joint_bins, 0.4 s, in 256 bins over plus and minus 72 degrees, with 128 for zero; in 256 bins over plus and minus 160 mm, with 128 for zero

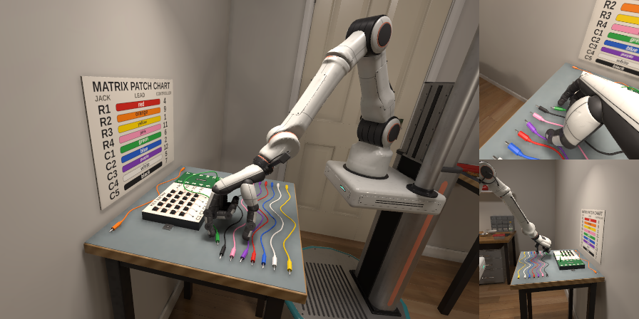R joints -31 30 116 7 -10 37, 598 375 27, -1 42 -91, 100 1 -1, 46, tips 21 19 176, 21 111 178, 9 62 105, -14 57 94, -30 55 85. Torso joints 516. Base. Camera 587 861 413, 0 -94 -34, -100 -3 9

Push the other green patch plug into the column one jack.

132 131 122 81 131 167 86 128 128 128 128 130 128 128 128 128 128 128 128 128 128 128 128 128 128 128
